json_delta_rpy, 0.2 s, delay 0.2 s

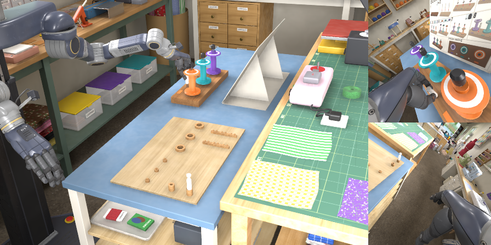R 457 -257 173, 0 0 -100, 100 0 0, 96, tips 15 -12 123, 21 106 124, 4 106 125, -13 107 122, -28 104 102. L 342 642 82, 18 3 -98, -14 -99 -6, 2, tips 16 -36 124, 16 -60 125, 6 -45 63, -10 -43 56, -22 -41 51. Base. Camera 1282 -827 808, -48 73 -48, 85 53 -5

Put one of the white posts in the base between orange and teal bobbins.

{"left": {"position": {"x": 0.1, "y": 0.0, "z": -4.4}, "grip": 0.00}}
